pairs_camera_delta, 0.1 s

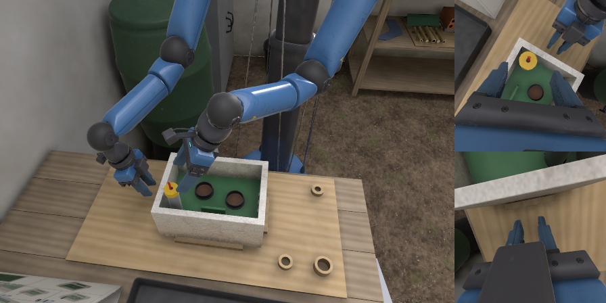R -237 108 906, 33 65 68, -15 75 -65, 28. L -116 58 759, -49 64 59, -20 -74 64, 75. Base. Camera 850, -2 -65 -76

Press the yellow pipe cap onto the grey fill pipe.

R: position x=+0 y=+0 z=+0 rotation rx=+0.0 ry=-0.1 rz=+0.0 | L: position x=+45 y=-26 z=+1 rotation rx=+0.1 ry=+0.1 rz=+0.0 | base forward=+0 left=+0 turn_left=+0.0
